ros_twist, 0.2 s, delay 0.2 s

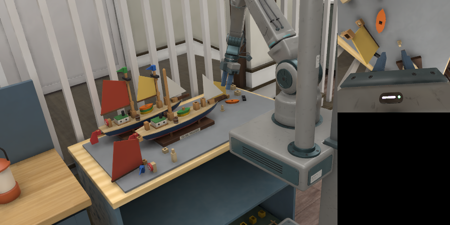R 544 -117 128, 10 26 -96, -96 28 -3, 40. Base. Camera -567 868 703, 78 -46 -42, -55 -82 -13

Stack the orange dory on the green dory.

twist: {linear: {x: 0.031, y: -0.083, z: -0.095}, angular: {x: 0.21, y: -0.06, z: -0.60}}
gripper: {position: 0.040}
cmd_vel: {linear: {x: 0.000, y: 0.000}, angular: {z: 0.00}}
